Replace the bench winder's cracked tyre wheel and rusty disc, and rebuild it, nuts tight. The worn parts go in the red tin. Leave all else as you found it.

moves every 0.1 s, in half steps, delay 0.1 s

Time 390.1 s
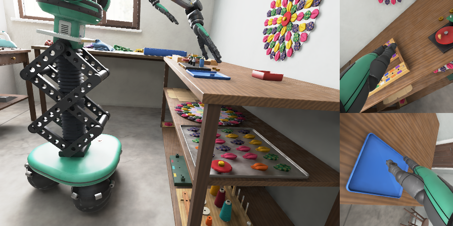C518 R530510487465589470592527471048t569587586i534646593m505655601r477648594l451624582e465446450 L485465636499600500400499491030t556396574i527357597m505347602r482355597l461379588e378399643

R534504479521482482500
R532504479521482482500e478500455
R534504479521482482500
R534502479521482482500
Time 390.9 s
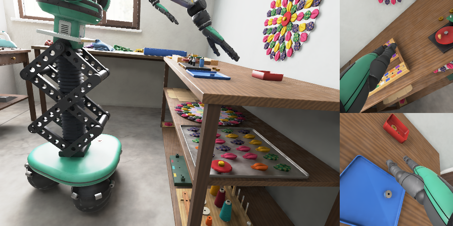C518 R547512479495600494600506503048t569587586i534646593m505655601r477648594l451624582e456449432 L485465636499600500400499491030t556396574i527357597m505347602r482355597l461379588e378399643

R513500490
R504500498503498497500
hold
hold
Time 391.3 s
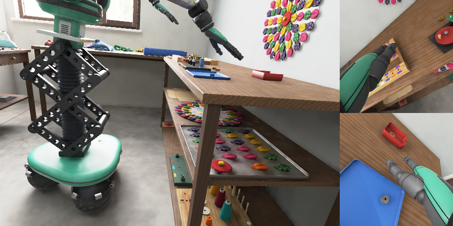C518 R549512477500600500600500508048t569587586i534646593m505655601r477648594l451624582e454451430 L485465636499600500400499491030t556396574i527357597m505347602r482355597l461379588e378399643

hold
Rt504491506i499495506m500500499r500499502
Rt504466522i495484517m501491508r502481517l502493508
Rt484434536i492470526m501471520r508429525l511459523
Rt450419532i492468523m501463520r512399493l524425506
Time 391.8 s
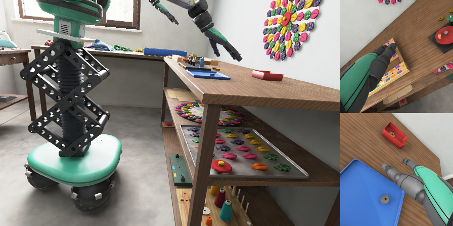C518 R549512477500600500600500508059t574568600i531636605m506648609r478637605l452619587e453451430 L485465636499600500400499491030t556396574i527357597m505347602r482355597l461379588e378399643

Rt445433516i495479513m500464512r510417457l525426471
Rt461461501i498489505m500480504r506461452l511455457
Rt485482497i499494503m500490501l505489469
Rt494493498r500499493l504500492
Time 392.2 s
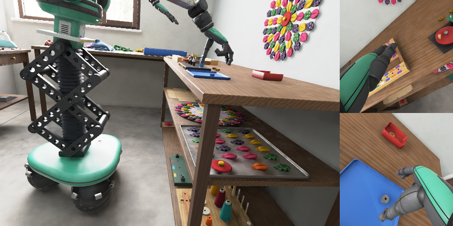C518 R549512477500600500600500508096t520492624i524609623m506609625r490540573l477538566e453451430 L485465636499600500400499491030t556396574i527357597m505347602r482355597l461379588e378399643

Rr500500495l502501497
R499502498t497504501i500492502m500497500r500501496
R494520496t499510501i500487501m500492500
R491538495t499511501i500486501m500488500l500500499
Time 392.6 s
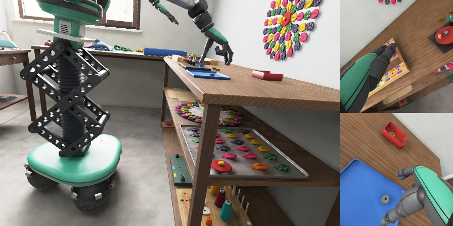C518 R549513477500600500600500508096t515490624i524602625m506605625r490540567l479539560e453451430 L485465636499600500400499491030t556396574i527357597m505347602r482355597l461379588e378399643

R494528496t500512500i500489500m500488500
R497510499t500511500i500489500m500488500
Rt500511500i500489500m500488500
Rt500513500i500489500m500488500
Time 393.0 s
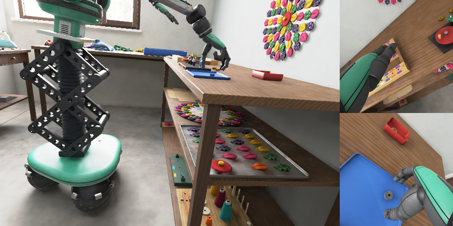C518 R548518477500600500600500508067t515505624i524585626m506589625r490540566l479539560e453453429 L485465636499600500400499491030t556396574i527357597m505347602r482355597l461379588e378399643

Rt500511500i500488500m500488500
R500498500t500510500i500489500m500488500
Rt500509500i500494500m500489500
Rt500502500i500497500m500495500
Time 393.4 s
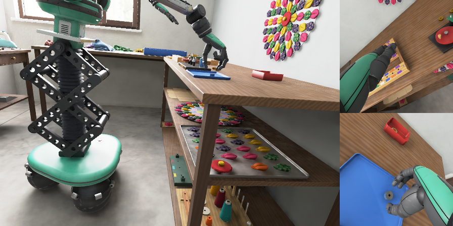C518 R548518477500600500600500508039t515518625i524571626m506574625r490540566l479539560e453453429 L485465636499600500400499491030t556396574i527357597m505347602r482355597l461379588e378399643

Rt500503500m500497500
Ri500498500
Rt501511498i499494499m500494498r500500498l500500498
R500506500t500503500i500499500m500499500r500500499l501500500
R502512499i500501500m500501500l500500501
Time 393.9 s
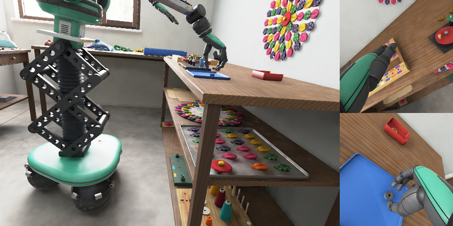C518 R548518477500600500600500508029t515524624i524568626m506569625r490540566l479539559e453453429 L485465636499600500400499491030t556396574i527357597m505347602r482355597l461379588e378399643

R502520499r500500501l500500501
R502526499500502500500
R499528498t500499500
R497524499500500500500
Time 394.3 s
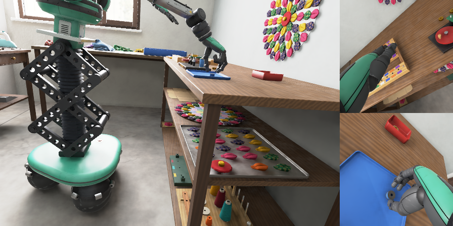C518 R548522477500600500600500507029t515525625i524569626m506569625r490540566l479539560e453455430 L485465636499600500400499491030t556396574i527357597m505347602r482355597l461379588e378399643

R498514501
R500506500
hold
hold
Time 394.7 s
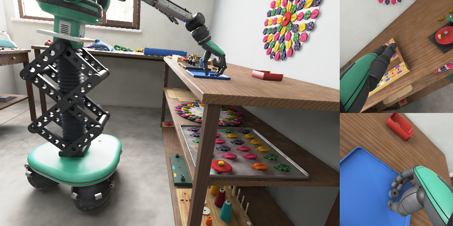C518 R548525476500600500600500507030t515524624i524569626m506570625r490540566l479539560e453456431 L485465636499600500400499491030t556396574i527357597m505347602r482355597l461379588e378399643

R500502500
R498500501t500503500i500497500m500497500
Rt500505500i500495500m500495500
Rt500505500i500494500
Rt500505500i500495500m500495500
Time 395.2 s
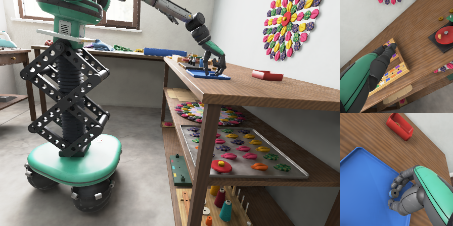C518 R548525477500600500600500507024t515527625i524565626m506566625r490540566l479539560e453456431 L485465636499600500400499491030t556396574i527357597m505347602r482355597l461379588e378399643

Rt500501500i500499500m500499500
Rt501513496i499494498m500494498r500500499l500500499
Rt503525491i498488496m499489495r500500497l501500497
Rt504531487i498484494m499485493
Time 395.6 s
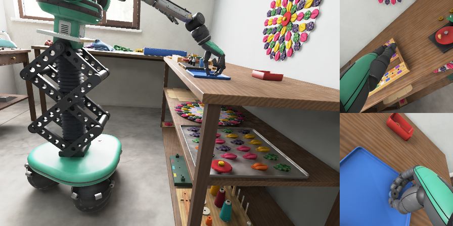C518 R548525477500600500600500507015t515532624i524562625m506563625r490540566l478539559e453456431 L485465636499600500400499491030t556396574i527357597m505347602r482355597l461379588e378399643

R500498500m499485493r500500497
Rt503527489i497484494r500500497l501500497e503492501
Rt502525490i497486495m500486494
Rt502522491i497487495m501488495r500500497
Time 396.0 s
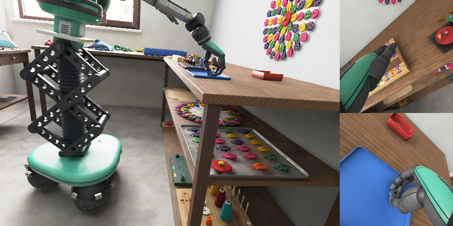C518 R548525477500600500600500507012t515534623i524560625m505562624r490540562l479539556e453455431 L485465636499600500400499491030t556396574i527357597m505347602r482355597l461379588e378399643

Rt502519493i498490496m501491496r500500497l500500498
Rt501513496i498493498m500493498r500500498
Rt500505499i499498499m499498499r500500501l501500500
Rt500499500i500501500m499500500l500500501
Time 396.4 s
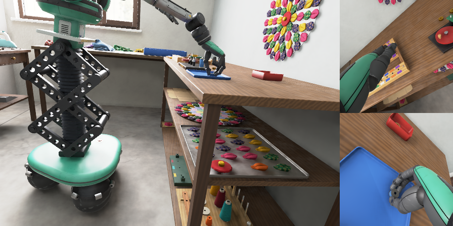C518 R548525477500600500600500507013t515533624i524561625m506562625r491540559l479539553e453455431 L485465636499600500400499491030t556396574i527357597m505347602r482355597l461379588e378399643

Rm500501500
Rt500499500i500502500m500502500l500500501
Rt500498500i500502500m500502500
Rt500494500i500506500m500506500r500500501
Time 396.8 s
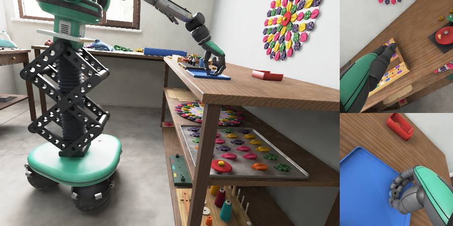C518 R548525477500600500600500507017t515531624i524563625m505564625r491540561l479539555e453455431 L485465636499600500400499491030t556396574i527357597m505347602r482355597l461379588e378399643

Rt500494500i500506500m501506500r500500502l500500502
Rm501504500r499501504l500500503
Ri499502500m501501500
R500496500r500500502l500500502
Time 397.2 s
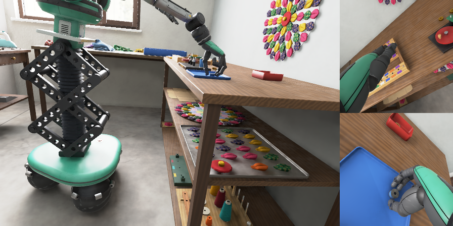C518 R548525477500600500600500507029t515525624i524569625m506570625r490540563l479539557e453455431 L485465636499600500400499491030t556396574i527357597m505347602r482355597l461379588e378399643

R500476500r500500502l500500502
R500458500
R500466500
R501486497
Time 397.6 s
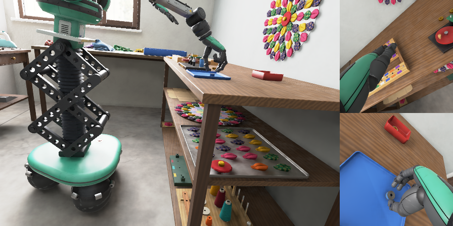C518 R548519477500600500600500507029t514525624i524569625m506570625r490540566l479539559e453453430 L485465636499600500400499491030t556396574i527357597m505347602r482355597l461379588e378399643

hold
hold
hold
hold
R498506501
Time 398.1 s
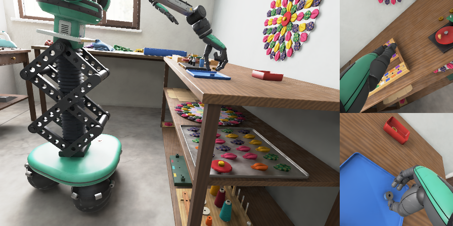C518 R548519476500600500600500507029t514525624i524569625m506570625r490541566l479539560e453453430 L485465636499600500400499491030t556396574i527357597m505347602r482355597l461379588e378399643

R500514500
R500520500
R500524500
R497524499
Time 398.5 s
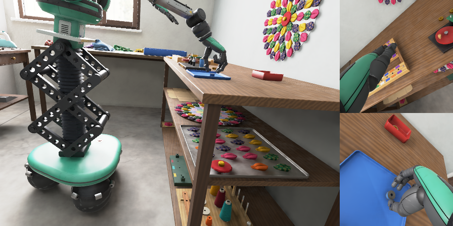C518 R548522476500600500600500507029t514525624i524569625m506570625r490541566l479539560e453454430 L485465636499600500400499491030t556396574i527357597m505347602r482355597l461379588e378399643

R498520501
R500510500
R500504500
hold
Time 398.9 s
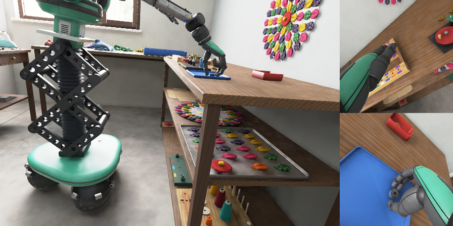C518 R548525476500600500600500507030t514525624i524569625m506570625r490541566l479539560e453455431 L485465636499600500400499491030t556396574i527357597m505347602r482355597l461379588e378399643

Rt501499501
hold
R500502500
R498500501t501502500i500498500m500498500
Rt501505500i500496500m500495500
Rt501505500
Rt500505500i500496500m500495500
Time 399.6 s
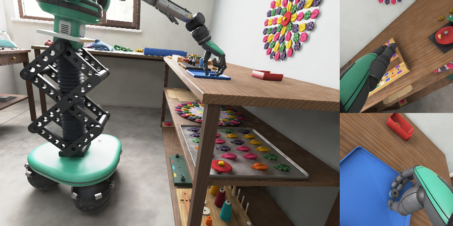C518 R548525477500600500600500507027t515526624i524568625m506568625r490541566l479539560e453455431 L485465636499600500400499491030t556396574i527357597m505347602r482355597l461379588e378399643

Rt500504500i500496500m500496500
Rt500501500i500501500m501500500
Rt501510497i500496499m500496498r500500499l500500499
Rt502522492i499491497m499490496r500500497l501500497
